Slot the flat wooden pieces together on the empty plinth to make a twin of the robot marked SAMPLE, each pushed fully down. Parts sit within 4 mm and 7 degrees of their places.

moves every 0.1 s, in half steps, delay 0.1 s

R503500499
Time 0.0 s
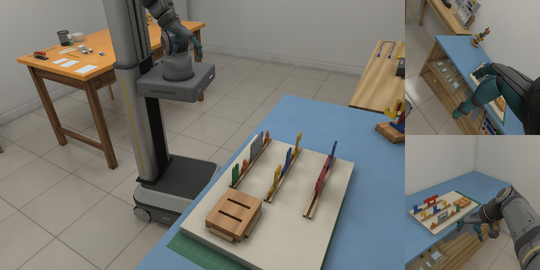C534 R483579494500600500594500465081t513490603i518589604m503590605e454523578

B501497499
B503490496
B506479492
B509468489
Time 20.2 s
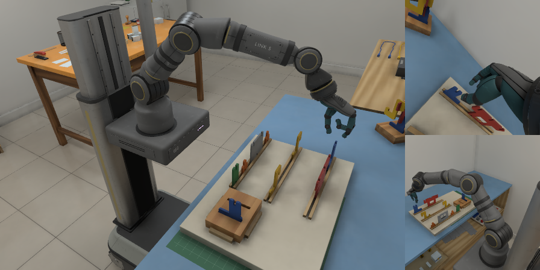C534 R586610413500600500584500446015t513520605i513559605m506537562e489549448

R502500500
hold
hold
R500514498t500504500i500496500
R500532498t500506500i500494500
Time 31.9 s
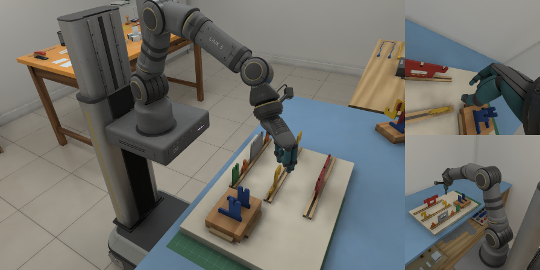C534 R543606379507600498531496405016t513519604i513559605m506536562e472537453

R551496512499450506500
R553496513499450506500
R555494513499448506500
R558496515501448506500
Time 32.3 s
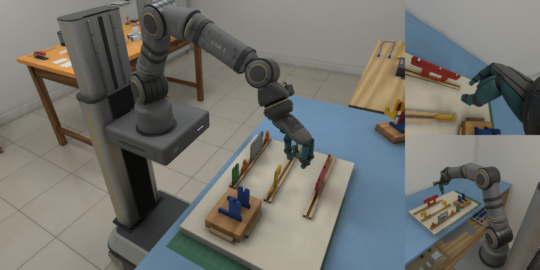C534 R551606381504600499556497417016t512519604i513559605m506536562e473539449

R562498516501450504500
R566502517501452504500
R568506517499458504500
R562516516500470502500
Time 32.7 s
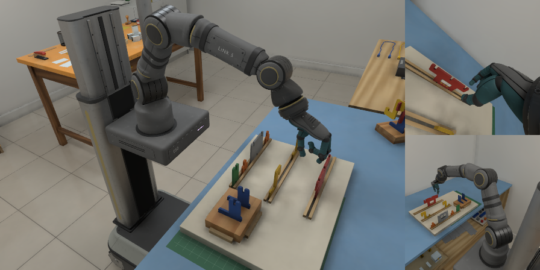C534 R560605384501600500576499435016t513519604i513559605m506536562e475544443

R552522515
R533520509
R517512505
hold
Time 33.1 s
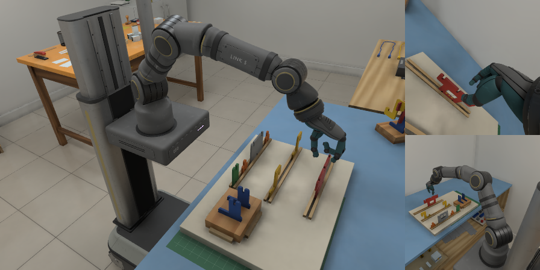C534 R569608386500600500584500446016t513519604i513559605m506536562e480548439

hold
hold
R500516498t500503500i500497500
R498532498t500505500i500495500
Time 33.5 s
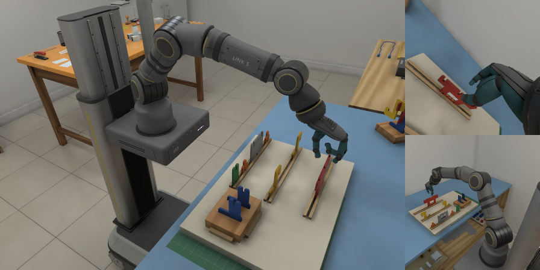C534 R570609387500600500584500446016t513519604i513559605m506536562e480549439

R498552498i500495500
R498562500t500504500i500495500
R500558500t500504500i500495500
R500546500t500504500i500495500e504512488
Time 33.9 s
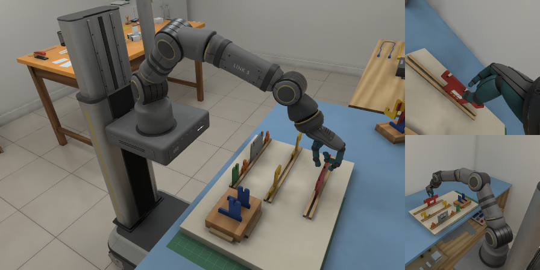C534 R569617387500600500584500446008t513525604i513553605m506536562e481550438

R500528500t500504500i501495500
Rt500504500i501494500
Rt500504500i501494500
Rt500504500i501494499
